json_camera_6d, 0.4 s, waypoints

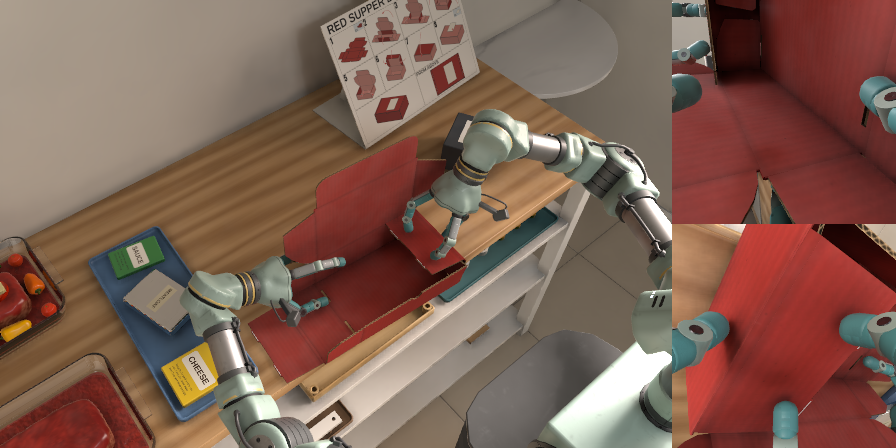R 185 27 1222, -35 75 56, -75 13 -65, 75, tips 0 -45 147, 39 24 146, -39 24 146. L -28 93 1205, 80 -13 58, 0 98 22, 82, tips 0 59 147, 53 -31 147, -23 -13 148. Base. Camera 1058, -1 -63 -78
{"right": {"position": [0.185, 0.027, 1.222], "rotation": [0.556, 0.646, -0.523, -0.753, 0.126, -0.645], "gripper": 0.075, "thumb": [0.000, -0.045, 0.147], "index": [0.039, 0.024, 0.146], "middle": [-0.039, 0.024, 0.146]}, "left": {"position": [-0.028, 0.093, 1.205], "rotation": [0.598, 0.170, -0.783, 0.004, 0.976, 0.216], "gripper": 0.082, "thumb": [0.000, 0.059, 0.147], "index": [0.053, -0.031, 0.147], "middle": [-0.023, -0.013, 0.148]}, "base": [0.000, 0.000, 0.000]}

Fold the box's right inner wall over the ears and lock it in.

{"right": {"position": [0.181, 0.041, 1.236], "rotation": [0.552, 0.648, -0.525, -0.825, 0.334, -0.456], "gripper": 0.073, "thumb": [0.000, -0.046, 0.147], "index": [0.039, 0.022, 0.147], "middle": [-0.038, 0.022, 0.146]}, "left": {"position": [-0.028, 0.095, 1.208], "rotation": [0.600, 0.179, -0.779, -0.001, 0.975, 0.223], "gripper": 0.084, "thumb": [0.000, 0.063, 0.147], "index": [0.054, -0.031, 0.147], "middle": [-0.021, -0.011, 0.147]}, "base": [0.000, 0.000, 0.000]}
